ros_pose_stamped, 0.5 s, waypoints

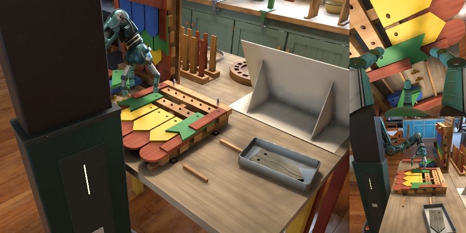R 115 -341 107, -9 14 -99, 69 72 4, 112, tips 0 -66 153, 55 32 153, -55 32 153. Base. Camera -787 204 633, 66 -53 -53, -62 -79 1
pose: {position: {x: 0.1151, y: -0.3415, z: 0.1072}, orientation: {x: -0.369, y: -0.926, z: -0.047, w: 0.067}}
gripper: {position: 0.1120}
thumb: {thumb_x: 0.0000, thumb_y: -0.0665, thumb_z: 0.1531}
index: {index_x: 0.0549, index_y: 0.0317, index_z: 0.1531}
middle: {middle_x: -0.0546, middle_y: 0.0315, middle_z: 0.1529}
base: {forward: 0.0000, left: 0.0000, turn_left: 0.000}

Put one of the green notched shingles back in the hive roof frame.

pose: {position: {x: 0.2944, y: -0.4233, z: 0.1052}, orientation: {x: -0.272, y: -0.956, z: 0.102, w: 0.044}}
gripper: {position: 0.1082}
thumb: {thumb_x: 0.0000, thumb_y: -0.0625, thumb_z: 0.1525}
index: {index_x: 0.0542, index_y: 0.0313, index_z: 0.1519}
middle: {middle_x: -0.0541, middle_y: 0.0312, middle_z: 0.1522}
